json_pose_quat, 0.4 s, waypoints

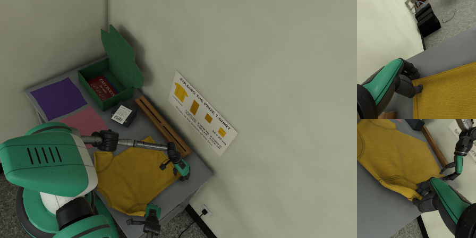R 346 -157 24, 0 -1 -100, 57 82 -1, 0, tips 15 45 122, 20 58 125, 4 55 124, -13 53 122, -27 55 109. L 599 -35 17, -1 1 -100, -46 89 1, 24, tips 15 -28 124, 21 -66 125, 4 -67 126, -13 -67 122, -27 -69 110. Base. Camera 42 -427 1534, 40 40 -82, 86 -47 19
{"right": {"position": [0.346, -0.157, 0.024], "rotation": [0.000, 0.299, 0.954, -0.004], "gripper": 0.000, "thumb": [0.015, 0.045, 0.122], "index": [0.020, 0.058, 0.125], "middle": [0.004, 0.055, 0.124], "ring": [-0.013, 0.053, 0.122], "little": [-0.027, 0.055, 0.109]}, "left": {"position": [0.599, -0.035, 0.017], "rotation": [0.002, 0.239, -0.971, -0.004], "gripper": 0.024, "thumb": [0.015, -0.028, 0.124], "index": [0.021, -0.066, 0.125], "middle": [0.004, -0.067, 0.126], "ring": [-0.013, -0.067, 0.122], "little": [-0.027, -0.069, 0.110]}, "base": [0.000, 0.000, 0.000]}

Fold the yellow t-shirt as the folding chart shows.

{"right": {"thumb": [0.019, 0.070, 0.108], "index": [0.020, 0.041, 0.118], "middle": [0.004, 0.049, 0.121], "ring": [-0.013, 0.052, 0.122]}, "left": {"position": [0.599, -0.035, 0.013], "rotation": [0.001, 0.239, -0.971, -0.004], "gripper": 0.025, "thumb": [0.015, -0.027, 0.124], "middle": [0.004, -0.067, 0.125], "little": [-0.027, -0.070, 0.110]}}
